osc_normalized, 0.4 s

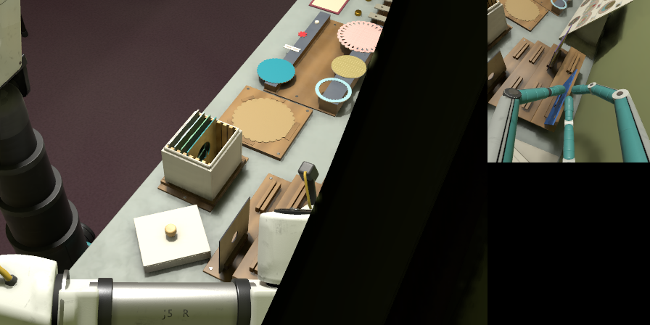R 669 -15 220, 6 68 -73, 100 -8 0, 11, tips 0 -13 199, 10 6 198, -9 6 198. Base. Camera 742 -569 978, -26 61 -75, 91 41 1

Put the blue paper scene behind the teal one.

[0.000, 0.001, -0.053, 0.000, 0.000, 0.000, 0.98, 0.000, 0.041, 0.003, -0.033, -0.018, 0.001, 0.033, -0.021, 0.002, 0.000, 0.000, 0.000]
